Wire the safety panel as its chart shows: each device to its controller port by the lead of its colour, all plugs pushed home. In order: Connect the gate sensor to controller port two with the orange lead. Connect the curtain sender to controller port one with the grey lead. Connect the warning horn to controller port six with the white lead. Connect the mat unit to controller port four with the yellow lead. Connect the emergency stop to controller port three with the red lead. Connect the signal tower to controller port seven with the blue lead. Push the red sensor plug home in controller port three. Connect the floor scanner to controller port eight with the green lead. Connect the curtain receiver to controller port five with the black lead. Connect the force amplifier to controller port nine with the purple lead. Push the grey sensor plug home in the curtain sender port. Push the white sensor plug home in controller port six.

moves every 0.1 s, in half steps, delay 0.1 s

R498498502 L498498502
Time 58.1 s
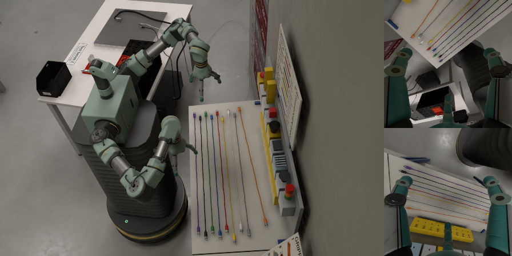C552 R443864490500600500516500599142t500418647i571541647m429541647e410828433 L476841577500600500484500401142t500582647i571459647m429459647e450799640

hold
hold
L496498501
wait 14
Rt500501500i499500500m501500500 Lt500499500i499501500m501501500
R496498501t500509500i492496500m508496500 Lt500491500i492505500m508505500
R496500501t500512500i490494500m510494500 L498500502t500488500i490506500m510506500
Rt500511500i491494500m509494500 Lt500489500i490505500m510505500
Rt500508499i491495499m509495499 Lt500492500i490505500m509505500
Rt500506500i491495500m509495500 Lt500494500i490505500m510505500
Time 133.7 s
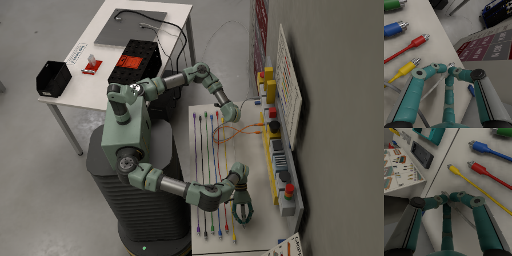C552 R510926438502567426498574567008t500491643i512505645m487505645e475851431 L506926612500567574499426567008t500509643i513496645m487496645e468852617

R408448512500486500500t500503499 L408448486500514500500
R394442512500486500500 L392440484500518502500
R390440512500484500500 L390440482500518502500
R394440510500484502500 L396442478500518502500e492438510
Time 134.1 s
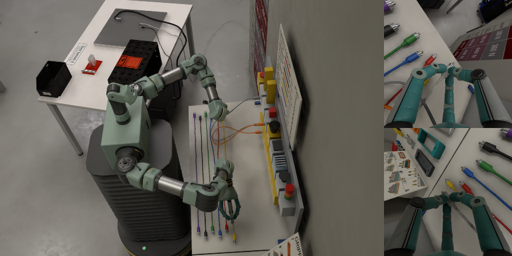C552 R494917440510567426492574566008t500491643i512505645m487505645e474839426 L489916609508567573506426567008t500509643i513496645m487496645e465840623

R404440510500482502500t500502499i483496491 L407444472500520502500e498446496
R428444507502480502500 L431450455502524502500
R456446503502474502500 L457456433502530500500
R488450496502470502500 L490466408502536500500
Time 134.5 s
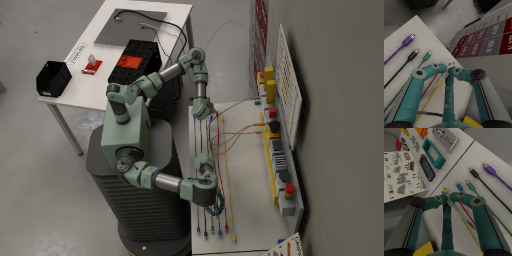C552 R480907442519568429482574565008t500491643i512505645m487505645e472829425 L477908602519567572517426565008t500509643i513496645m487496645e467830619

R512452492500464502500m517497492 L514472390500540502500e542484409
R526454491500462502500 L528476381500544502500e540492407
R530454493500462502500i483496491e465504441 L530476379498544502500e532500409
R528454493500462502500 L530476379498544500500e528498417
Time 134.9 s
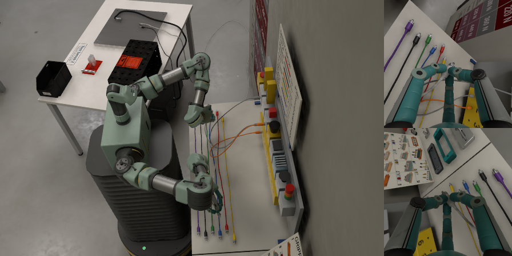C552 R484899441534569435467573560008t500491643i512505645m487505645e467825417 L481903582536567564533426558008t500509643i513496646m487496645e474827601

R528454493502460500500m517497491 L528478381498544500500e522506422
R528454493502460500500t500501499 L530478381498546500500e517510430
R528454493502460500500 L530478383498546500500e513516436
R530454493500462500500 L530478383498546500500e511514444
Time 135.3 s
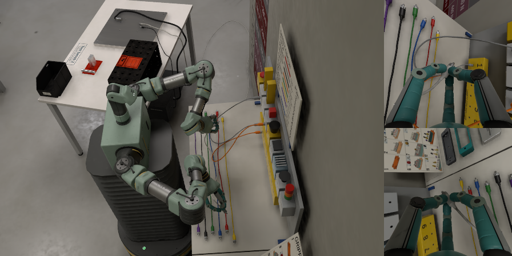C552 R490891439547570446453572551009t500490643i512505645m487505645e458829405 L487900560552568552549427548008t500509643i513496646m487496645e478827587

R534454493500460500500t500501500 L532476383500546500500e509512446
R534452493500460500500i482496490 L530478383500546500500e509518454
R528452493502460500500m518498491 L532478385498544500500e505520454
R526452493502460500500 L530478385498544500500
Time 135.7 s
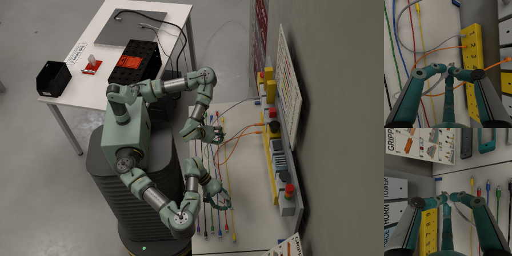C552 R497884438558570460441571539009t500490643i512505645m487505645e448836394 L493896538564568535560427532008t500509643i513496646m487496645e479829577

R526452495500460500500 L532476387498544500500
R530456497500460498500m517498491 L536482391498544500500
R538458505500460498500 L544492401498542498500
R554466519500462494500 L556510423498536496500e500628502
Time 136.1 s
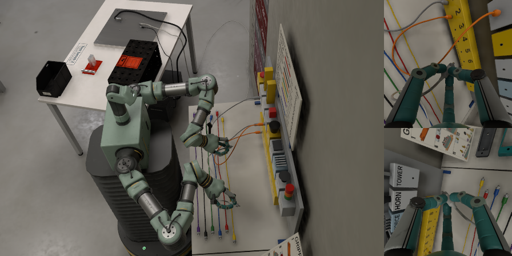C552 R502876437566571475434571525009t500490643i512505645m487505645e439840387 L500893517570569517567427516008t500509643i513496646m487496645e480838572

R569472533498462492500 L569530445498530494500e494642516
R583482550498464488500m518498491 L587552472500522492500e485644526
R591490560498466488500t500500501 L596568488500518490500e478632524
R593496562498470488500i482497490 L596576498500512490500e478602522
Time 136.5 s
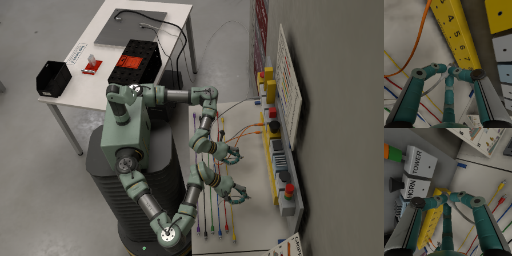C552 R517873445574567490434574510009t500490644i512505645m487505645e442844389 L515901509574567506566425506008t500509643i513496646m487496645e478861575

R591504558498476490500 L592578502500510490500
R581520546498486492500t500500499 L582576504
R571532535 L572572503
R556536521i482497491 L556560503
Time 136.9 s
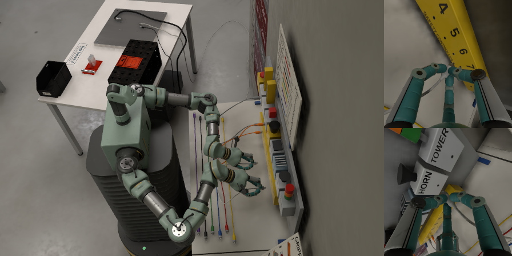C552 R533876453578563497437578502009t500490643i512505645m487505645e450848396 L531915508577564504564423502008t500509643i513496646m487496645e476871576

R540532513500500498500m517498491 L540544503
R520518504t500500501 L520524504498500498500
hold
Rm518498491
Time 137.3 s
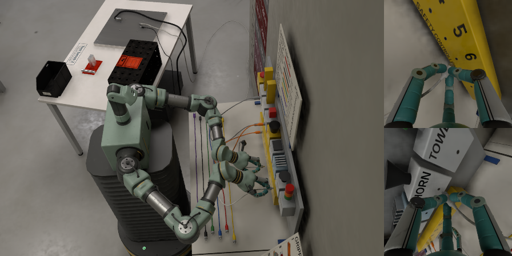C552 R538880454578563497437578502009t500490644i512505645m487505644e453851398 L537921508578563503563422503008t500509643i513496646m487496645e475873574

Ri482497490
hold
hold
Rt500499500
R498496504
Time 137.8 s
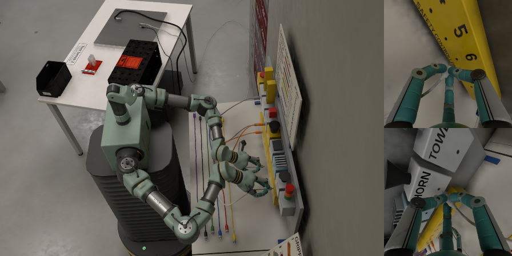C552 R538880454578562498438578502009t500490644i512505645m487505645e453851398 L536921509578563503563422503008t500509643i513496646m487496645e475873575

L498496504
hold
hold
hold
